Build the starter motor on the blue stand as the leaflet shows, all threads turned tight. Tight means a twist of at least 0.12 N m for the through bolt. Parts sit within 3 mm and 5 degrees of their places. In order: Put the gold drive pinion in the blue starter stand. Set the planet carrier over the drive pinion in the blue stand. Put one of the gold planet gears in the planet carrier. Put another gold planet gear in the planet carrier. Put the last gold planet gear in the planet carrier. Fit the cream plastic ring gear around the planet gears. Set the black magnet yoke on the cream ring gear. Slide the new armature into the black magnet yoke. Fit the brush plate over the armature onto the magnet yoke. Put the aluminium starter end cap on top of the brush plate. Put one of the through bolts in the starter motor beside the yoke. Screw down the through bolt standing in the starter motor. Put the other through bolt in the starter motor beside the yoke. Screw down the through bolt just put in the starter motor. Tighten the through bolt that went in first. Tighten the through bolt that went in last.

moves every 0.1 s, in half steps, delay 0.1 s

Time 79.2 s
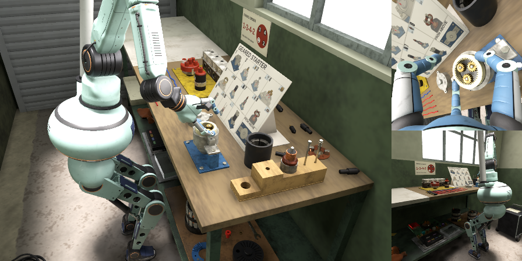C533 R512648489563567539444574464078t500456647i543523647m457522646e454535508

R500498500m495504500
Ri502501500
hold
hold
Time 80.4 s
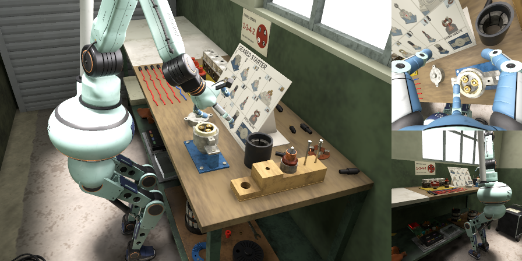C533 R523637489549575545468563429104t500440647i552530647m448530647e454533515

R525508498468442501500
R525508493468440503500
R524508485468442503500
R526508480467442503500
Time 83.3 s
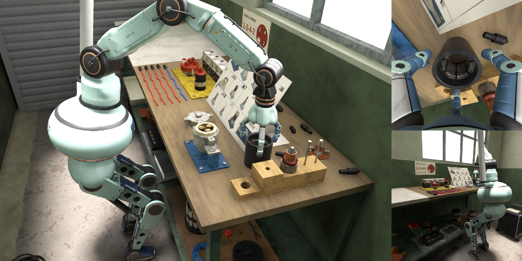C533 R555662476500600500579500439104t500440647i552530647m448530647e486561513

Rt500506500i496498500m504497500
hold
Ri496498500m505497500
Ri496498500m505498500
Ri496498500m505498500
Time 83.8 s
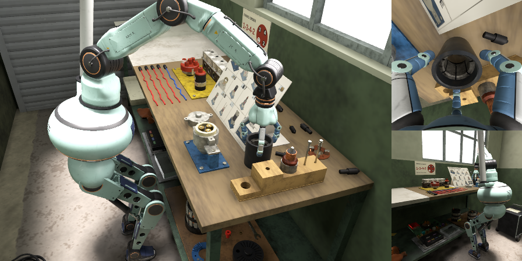C533 R555662476500600500579500439095t500446647i549528647m451528646e486561513

Rt500501500i496497500m505498500
Rt500502500i496497500m504497500
Rt500503500i496497500m500499500
Rt500504500i500501500
Rt500505500i500501500
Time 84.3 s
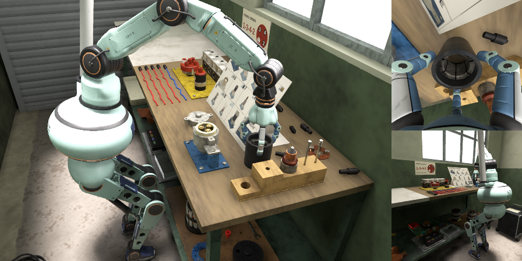C533 R555662476500600500579500439087t500448647i545526647m455526647e486561513

Rt500505500i492496500m508495500
Rt500515498i478487496m522487496
Rt500525495i466480490m534481490
Rt500528494i464479488m536480488
Ri465480488
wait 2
R500476500
R500450500
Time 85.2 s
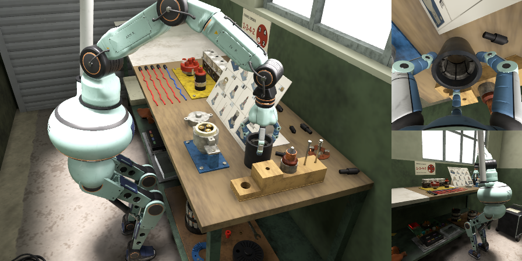C533 R555662476500600500579500438083t500451646i543525647m457525646e486561513

R500412500
R492376501
R474366505
R454374509500504500500
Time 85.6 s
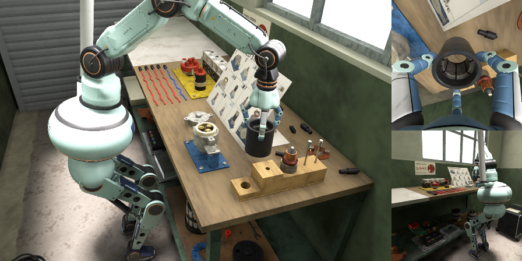C533 R555647476500600500579500439083t500451646i543524647m457525646e482555514

R430400515500508500500
R414426517500512500500
R407454521501512502500
R405474523501512502500
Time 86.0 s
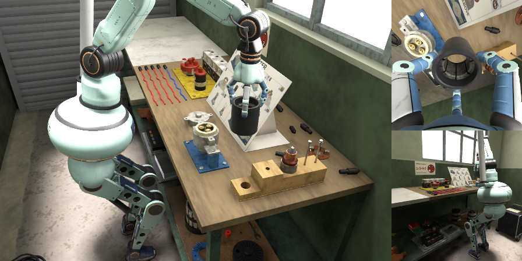C533 R538626479501600500575499434083t500451647i543524647m457525646e468540521

R406488525501512502500
R408492524501512502500
R416496523501510502500
R436498519
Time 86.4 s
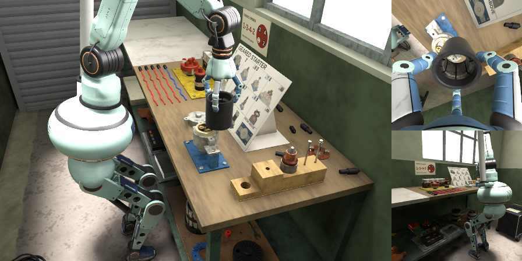C533 R518626485500600500568500427083t500451647i543524647m457525646e454530528

R460504513500502500500
R482506508
R494504502
R500498500
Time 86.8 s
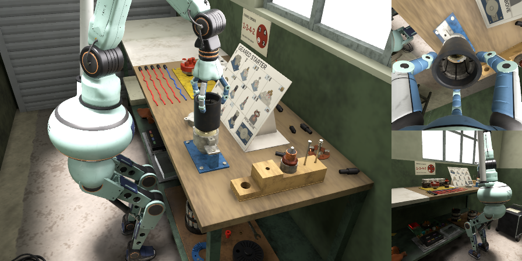C533 R510629487500600500567500426083t500451647i543524647m457525646e447527532

R500492500
hold
hold
R498494501498500501500
R496502502
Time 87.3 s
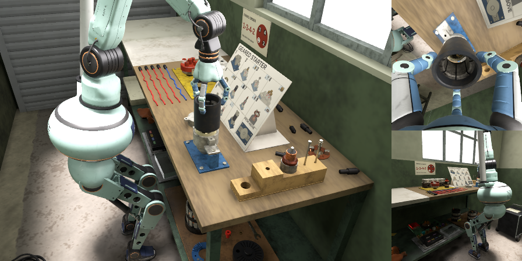C533 R511630487500600500567500426083t500451647i543524647m457525646e448527532

R497504503
R499500503
R498500501
R498504501
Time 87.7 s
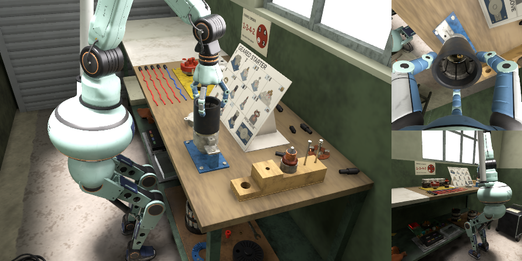C533 R510632487500600500567500426083t500451647i543524647m457525646e449527531

R498504501
R500502500
hold
hold
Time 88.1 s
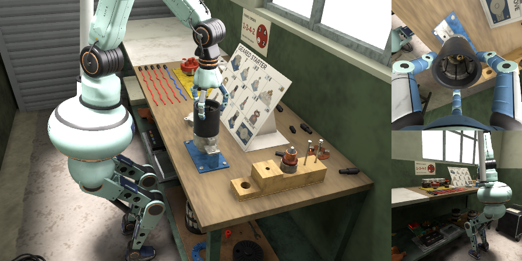C533 R510635487499600500567500426083t500451646i543524647m457525646e450528531

R499502503t500521496i473485493m527484493
Rt500507499i491495499m509495499
Rt500499500i501500500m499501500
R498500501t500497500i503501500m498501500
Rt500495500i504502500m496502500
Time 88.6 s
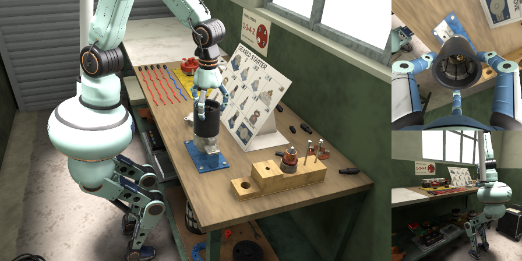C533 R510635487500600500567500426084t500450646i543525647m456525647e450528530

Rt500492500i507504500m494504500
Rm495503500
Rt500497500i503502500
R500498500m499500500
